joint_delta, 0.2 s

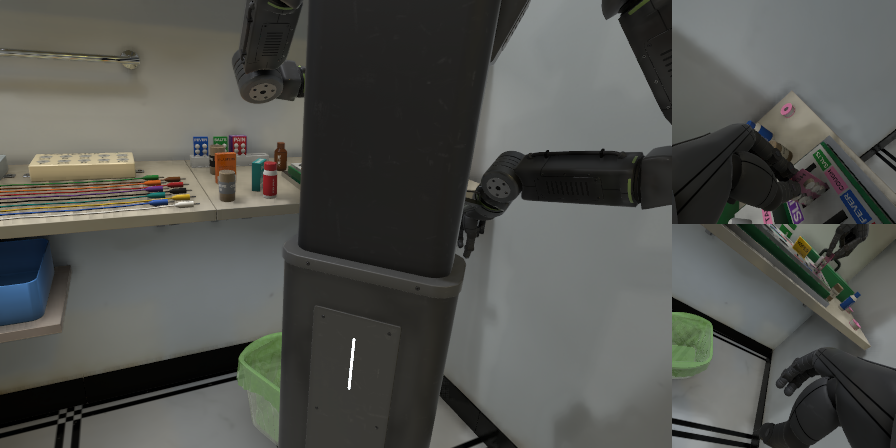R joints -11 42 -55 119 -15 -50 49, 259 -101 768, 0 0 -100, 91 42 0, 38, tips 13 14 104, 20 65 105, 6 65 105, -8 34 55, -18 33 50. L joints 35 35 -51 96 47 -59 2, 525 110 895, -2 2 -100, -74 67 2, 0, tips 14 -31 105, 20 -42 105, 7 -42 105, -8 -36 47, -18 -35 43. Torso joints 817. Base. Camera -613 -113 1107, 89 30 -35, 34 -94 7

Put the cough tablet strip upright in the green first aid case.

R500500500500500500500501t500500500i500500500m500500500r500500500l500500500 L495498498493496509497501t502485494i499502499m498507496r500500500l500500500
